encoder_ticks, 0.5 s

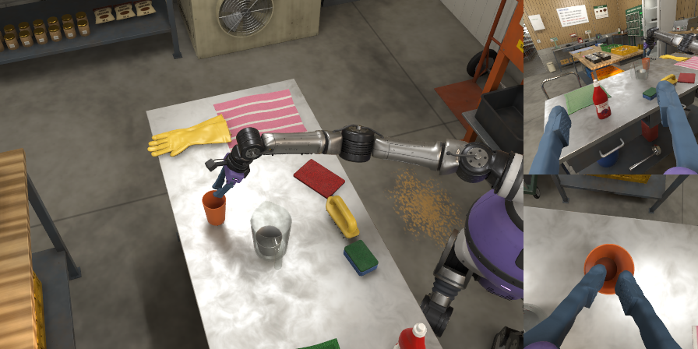R joints 63 80 -34 37 -119 75 6, 370 -910 146, 28 -39 -88, -82 -58 -1, 14. L joints 42 33 1 144 -88 70 14, 332 114 364, 33 -94 -7, -94 -33 8, 100. Torso joints 160. Camera 1210 -324 1437, -57 -30 -77, -46 89 -1
2766,2964,1659,2474,695,2903,2121,14,2527,2429,2062,3681,1046,2845,2206,100,160

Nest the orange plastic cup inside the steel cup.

2761,2908,1657,2373,679,2828,2083,42,2526,2429,2063,3681,1047,2845,2205,100,160
